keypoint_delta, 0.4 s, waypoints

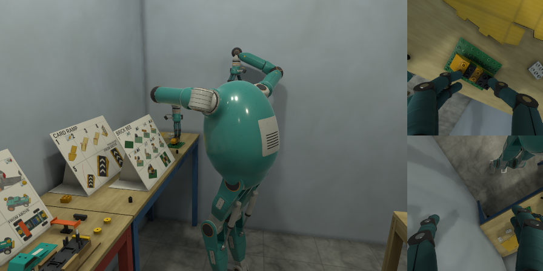R 222 187 2027, -1 100 -1, -65 -1 -76, 126, tips 0 -75 146, 12 74 147, -12 74 147. L -175 490 1883, -1 100 1, -25 -1 97, 46, tips 0 32 145, 12 -31 146, -12 -31 146. Base. Camera 568, 0 26 97, 100 -2 0

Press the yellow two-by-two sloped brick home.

R499500499502498502502502502 L499510491524499499481500504t500500500i500500500m500500500
